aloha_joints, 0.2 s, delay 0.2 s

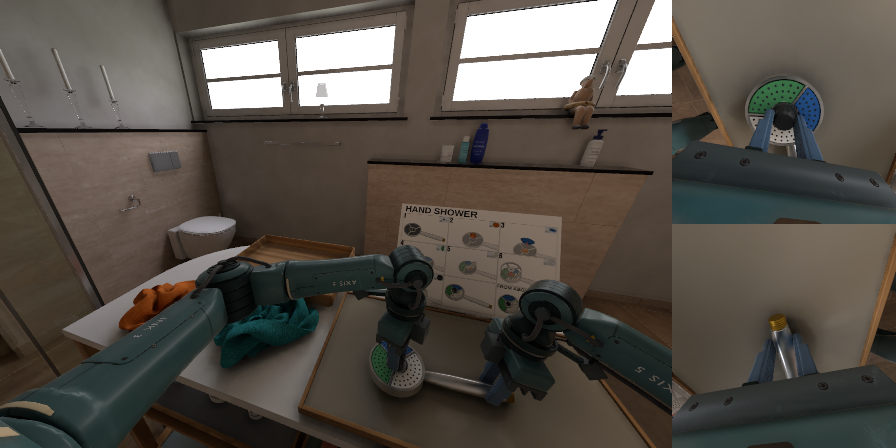R joints 63 42 -63 101 -103 95 141, 464 -169 35, -1 15 -99, -100 -4 0, 26. L joints 79 14 -80 88 -100 97 141, 456 4 61, -1 -1 -100, 93 -38 0, 29. Torso joints 256. Base. Camera 118 28 481, 88 28 -38, 30 -95 0
[1.383, 0.244, -1.397, 1.542, -1.748, 1.685, 2.457, 0.26, 1.094, 0.725, -1.093, 1.759, -1.798, 1.661, 2.460, 0.23, 0.256, 0.000, 0.000, 0.000]

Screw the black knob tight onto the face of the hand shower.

[1.395, 0.244, -1.411, 1.539, -1.736, 1.677, 2.188, 0.24, 1.094, 0.725, -1.093, 1.759, -1.798, 1.660, 2.461, 0.20, 0.256, 0.000, 0.000, 0.000]
